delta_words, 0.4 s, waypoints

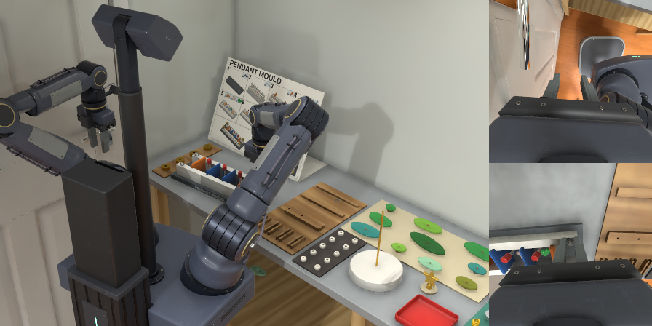R 55 1175 1838, 0 100 1, 79 1 -62, 14. L -423 1022 1784, 0 100 0, 79 0 -62, 40. Camera 1236, 0 52 85, 100 0 0

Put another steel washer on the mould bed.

R right 1 up 1 tipaway 0 open 15 L near 1 tipaway 0
